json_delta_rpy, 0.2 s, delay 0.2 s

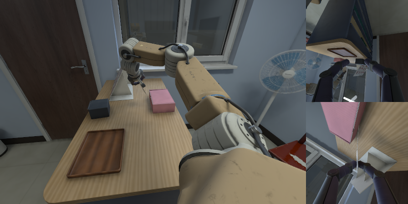R 513 -665 1061, 35 -68 -64, 55 70 -45, 0, tips 0 -7 146, 0 6 146. L 534 109 988, 10 -80 -59, 96 24 -16, 38, tips 0 27 146, 0 -27 147. Base. Head -60 30. Camera 72 -80 1346, 43 -75 -51, -87 -50 0

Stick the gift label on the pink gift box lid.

{"right": {"position": {"x": -25.3, "y": -31.2, "z": -2.7}, "rotation": {"roll": 0.0, "pitch": -0.1, "yaw": -3.0}}}
